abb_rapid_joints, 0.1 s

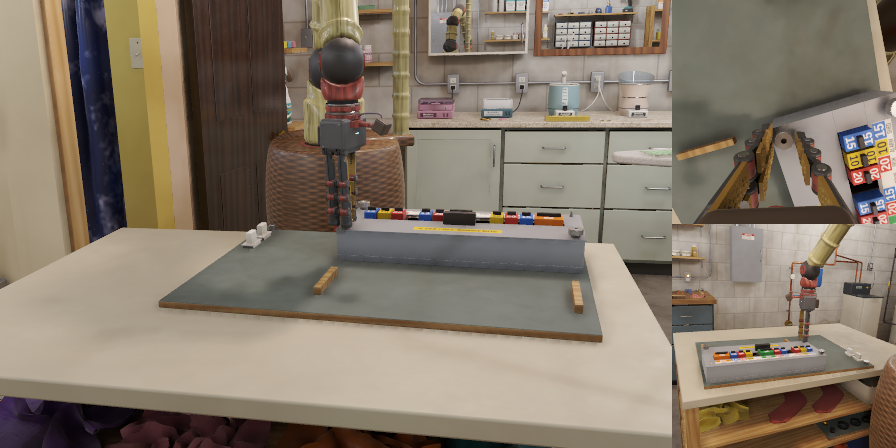R joints 6 16 34 90 0 39 121, 587 -54 101, 0 0 -100, -80 60 0, 29. Torso joints 277. Camera 1853 -234 410, -96 12 -25, 13 99 -3
MoveAbsJ [5.7,15.8,34.4,90.4,0.2,39.2,121.2], vmax, fine, tool0;
g_MoveTo 28.9;
Set_torso [277.0];

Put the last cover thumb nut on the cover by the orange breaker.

MoveAbsJ [7.1,12.2,34.2,93.1,0.2,40.2,116.8], vmax, fine, tool0;
g_MoveTo 37.9;
